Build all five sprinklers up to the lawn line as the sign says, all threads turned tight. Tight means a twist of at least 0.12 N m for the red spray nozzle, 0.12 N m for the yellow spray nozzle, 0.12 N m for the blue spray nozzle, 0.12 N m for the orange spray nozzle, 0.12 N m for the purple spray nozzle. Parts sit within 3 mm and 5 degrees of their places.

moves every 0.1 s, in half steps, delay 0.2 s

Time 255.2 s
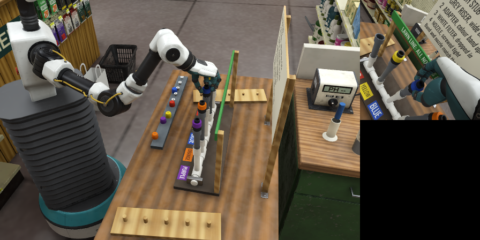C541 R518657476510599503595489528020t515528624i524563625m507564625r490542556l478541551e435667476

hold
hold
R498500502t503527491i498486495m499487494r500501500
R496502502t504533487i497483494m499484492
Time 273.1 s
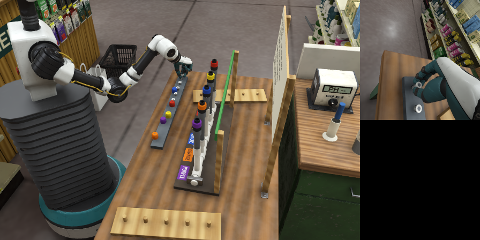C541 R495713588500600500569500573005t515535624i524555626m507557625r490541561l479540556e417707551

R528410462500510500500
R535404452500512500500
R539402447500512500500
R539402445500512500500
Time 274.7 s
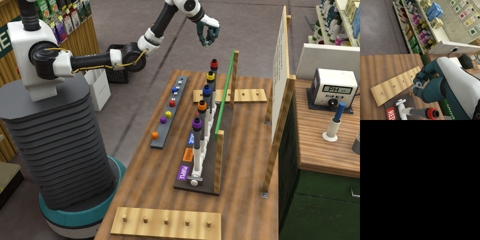C541 R524644536500600500587500550005t515536624i524555626m507557625r490541561l479541555e447650529

R519496414498508500500
R511510440500506500500
R504518468500504498500
R500514490
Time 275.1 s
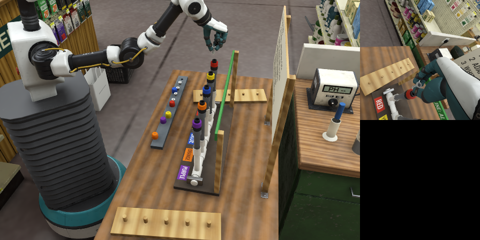C541 R528644521499600500589500545005t515536624i524555626m507557625r490541561l479541555e447644520

R498504498
hold
hold
hold
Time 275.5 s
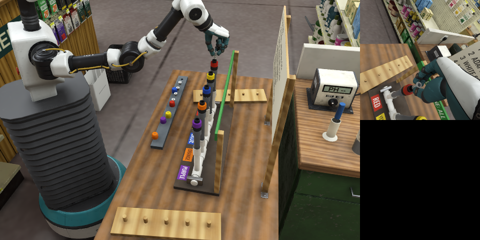C541 R529646520500600500589500545005t515536624i524555626m507557625r490541561l479541555e448647519

hold
R496500504
R494502504
R494506504
R496506500
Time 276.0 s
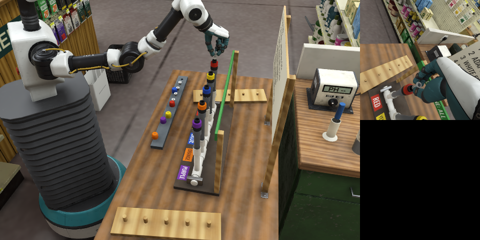C541 R529647520500600500589500545005t515536624i524555626m507557625r490541561l479541555e448648519

R496508500
R496508500
R494508502
R494508500
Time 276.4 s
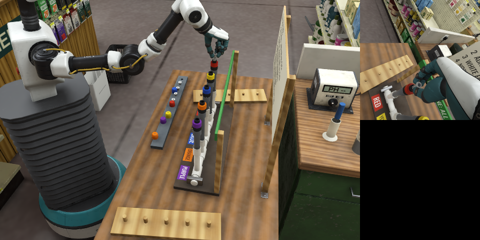C541 R529649520500600500589500545005t515536624i524555626m507557625r490541561l479541555e448651518

R494510500
R496506500
R496500500
hold
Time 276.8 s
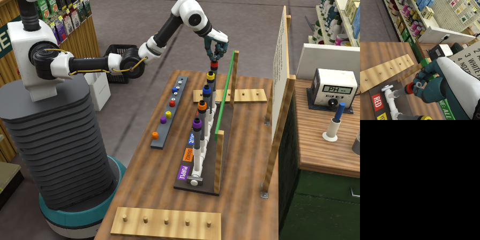C541 R528651520500600500589500545005t515536624i524555626m507557625r490541561l479541555e448653517

hold
Rt500502500i499498500m500499500
Rt500499500i500500501m500499500
Rt500498500i500502500m500502500
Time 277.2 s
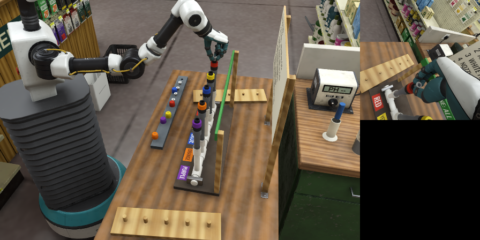C541 R528651520500600500589500545006t515535625i524556626m507557625r490541561l479541555e448653517

Rt500497500i500504500m500505500
Rt500491500i500513499m500511500r500500501l500500501
Rt500491500i500513499m500512500r500500502l500500502
Ri500508499m500508500r500499503
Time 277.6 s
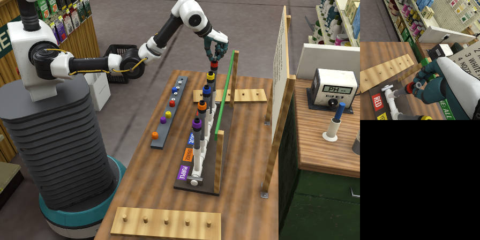C541 R528651520500600500589500545016t515530625i524561626m507562625r490541561l479541555e448653517

Rm500503500r500499503l500500502
Rr500500502
Rr500500502l500499501
Rl500499501
hold
Rl500499501
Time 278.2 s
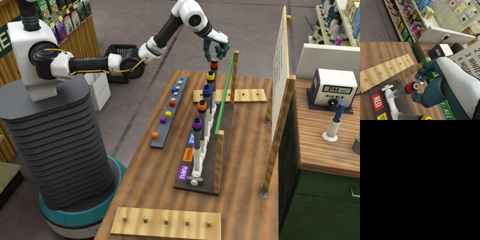C541 R528651520500600500589500545030t515524625i524569625m507570625r490540566l478539559e448653517

hold
R496494502
hold
R496488502
R496476504
R492468516500498500500
R484466538
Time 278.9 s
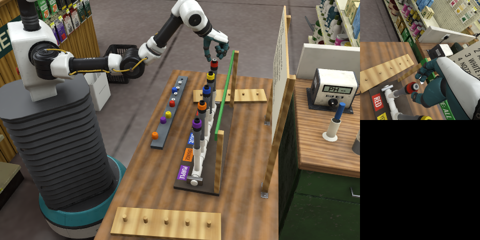C541 R528650520500600500589500545030t515524625i524569625m507570625r490540566l478539559e448651518

R479480560500496500500
R473498574500494500500
R469526580500490500500
R467548580500488500500
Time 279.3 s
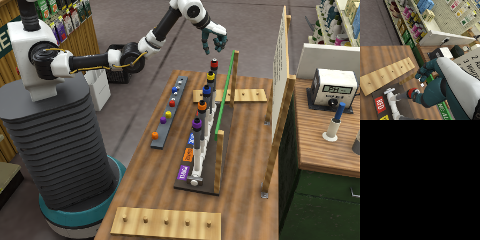C541 R526646528500600500589500547030t515524625i524569625m507570625r490540566l478539559e448651524

R465568580500488500500
R463576578500488500500
R463578574500488500500
R461580571500488502500
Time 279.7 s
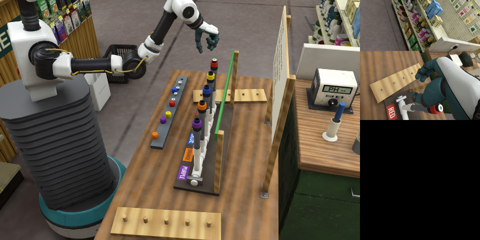C541 R518659546501600500584499554030t515524625i524569625m507570625r490540566l478539559e445668530

R461582569500488502500
R459584565500486500500
R457586559500486500500
R453588555500488500500
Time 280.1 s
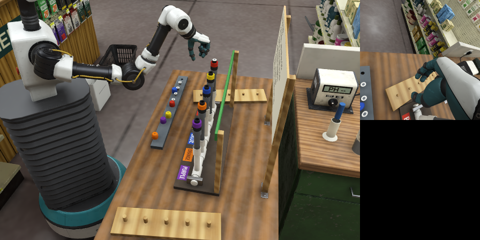C541 R512674558500600500580500560030t515524625i524569625m507570625r490540566l478539559e439684535

R449588551500488502500
R447590547500488500500
R449588543500488500500
R450586539500490500500
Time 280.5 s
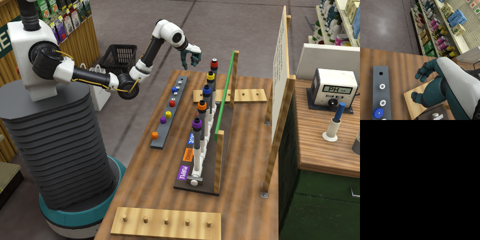C541 R502692569500600500574500567030t515524625i524569625m507570625r490540566l478539559e429700539

R458574531500492502500
R472556520500494500500
R484534510
hold
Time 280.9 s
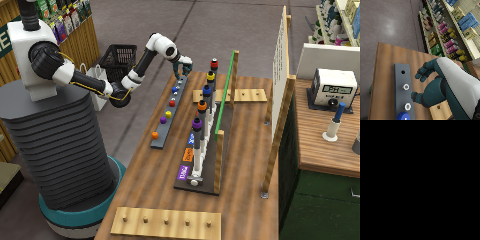C541 R493709576500600500569500572030t515524625i524569625m507570625r490540566l478539559e418711542

hold
hold
hold
R498506502t500507500i500496500m499495500
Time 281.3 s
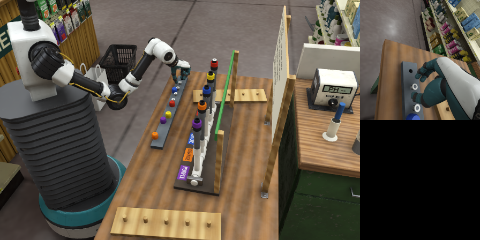C541 R492713577500600500569500573030t515524625i524569625m507570625r490540566l478539559e417712542

R500516502
R498520502t500506500i500495500m500495500
R498514500t500506500i500495500m500495500
R498508500t500505500i500495500m500495500
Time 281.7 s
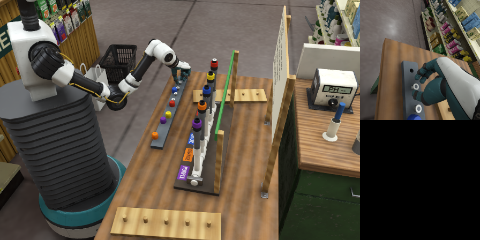C541 R493716577500600500569500573019t515530625i524565625m506565625r490540566l478539559e416713541

R498502500t500506500i500495500m500495500
Rt500506500i500495500m500495500
Rt500506500i500495500m500495500
Rt500503499i499499500m500499500
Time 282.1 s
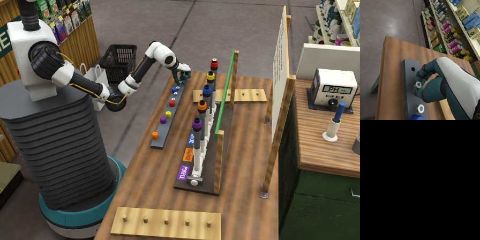C541 R493717577500600500569500573007t515536625i524559626m506559626r490540566l478539559e415714541

R498498502t501506497i499498499m500498498r500500498l501501499
Rr500500497l501501498
Rt501508498i499495499m500495499l501500497
Rt500507499m500496499r500500497l500500498
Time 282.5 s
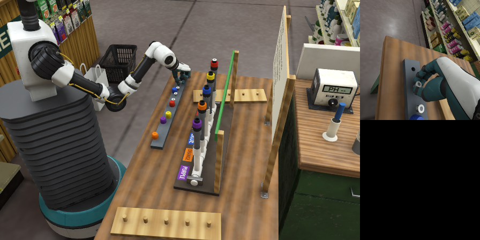C541 R493717577500600500569500573006t515537624i524558626m506558625r490540564l479540558e415714541

hold
hold
Rr500501499l500501499
R498490500
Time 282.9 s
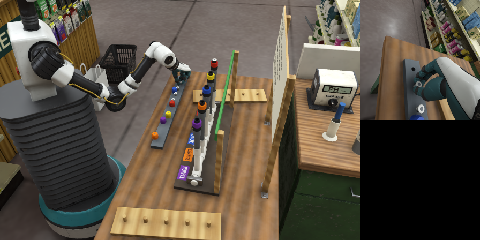C541 R493717577500600500569500573005t515538625i524558626m506557625r490540562l479540556e415714541

R498476500
R500462498
R502452496
R512440484500502500500
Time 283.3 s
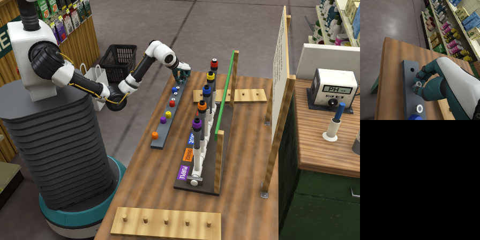C541 R493714577500600500569500573004t515538625i524558626m506557625r490541561l479541555e417712542

R528424472502504500500
R539414457502504500500
R543410451502506498500
R545406447502506498500
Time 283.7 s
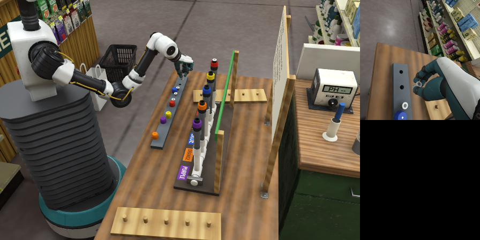C541 R498700571500600501570500571004t514538625i524558626m506557625r490541561l479541555e426704538

R543406447502506498500
R541404445500506498500
R537408444500506498500
R535406442
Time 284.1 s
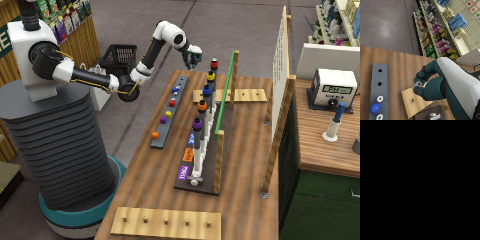C541 R508682561501600501573498568004t514538625i524558626m506557625r490541561l479541555e437690532

R533406442502504498500
R533406440502506498500
R531408438500506498500
R527412432500506498500
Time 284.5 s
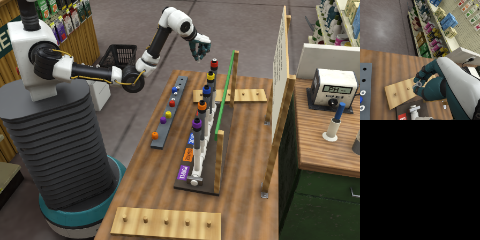C541 R516664548502600502575497566004t514538625i524558626m506557625r490541561l479541555e444673526

R523416426
R519426416500504498500
R517440406498506500500
R511458396
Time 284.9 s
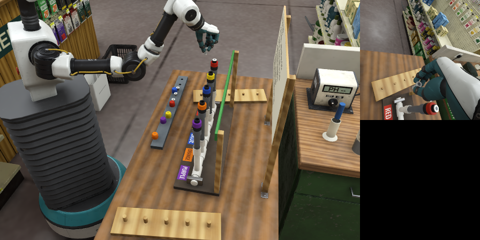C541 R522648533502600503577497563004t514538625i524558626m506557625r490541561l479541555e448655521

R503476392498504502500
R497492392498504502500
R493504398498504502500
R493510416
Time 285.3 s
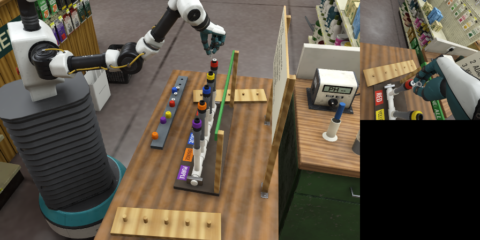C541 R524643511501600502579499561004t514538625i524558626m506557625r490541561l479541555e447644511

R493516442498502500500
R496514470
R496506492
R496498500498500500500
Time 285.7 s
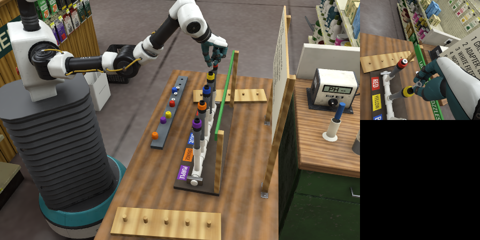C541 R524646498500600501580500560004t514538625i524558626m506557625r490541561l479541555e446644504

R494496502
Rt502507498m500498500
R494498500502500500500
R492500498510500496500
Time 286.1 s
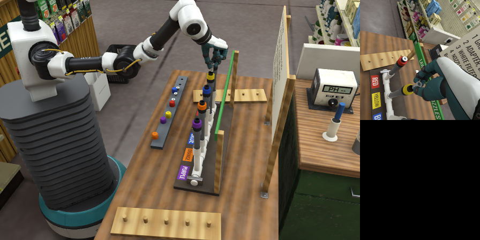C541 R524646498500600500580500560004t514538625i524558626m506557626r490541561l479541555e446644504

R488502498516500494500
R490504498512500496500
R492506500
R496508504
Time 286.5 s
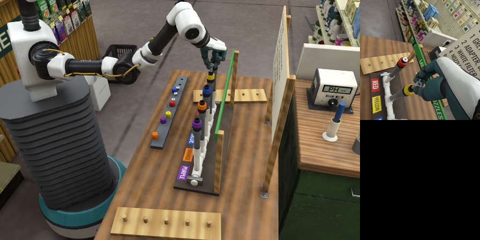C541 R523647497502600507580494559004t515538625i524558626m506557626r490541561l479541555e446649499

R496508502
R496508502
R494508500
R494510500
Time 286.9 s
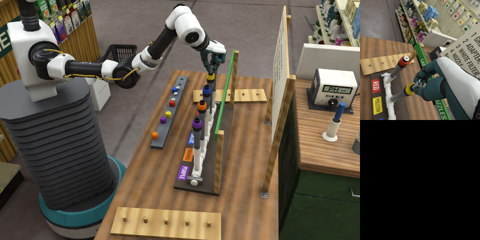C541 R523650498502600508580494559004t515538625i524558626m506557626r490541561l479541555e445652498

R496506500
R496502502
R496496502
hold
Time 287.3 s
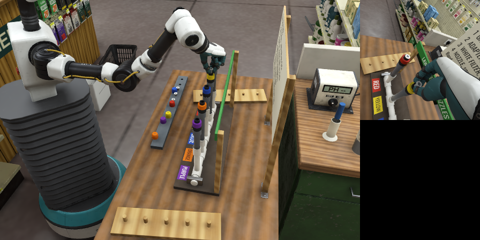C541 R523651497502600508580493559004t515538625i524558626m506557626r490541561l479541555e445654497

hold
hold
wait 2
Rt500504499i500497499
R496496502t500501500i500499500m500499500
